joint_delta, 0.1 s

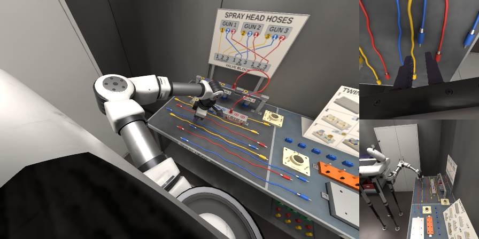R joints -75 109 100 114 91 82 36, 676 213 93, 4 30 -95, -96 -25 -12, 22. Torso joints 666. Base. Camera 236 42 596, 56 36 -75, 53 -85 0

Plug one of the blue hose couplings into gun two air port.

R521493520499545539542500 B500500500
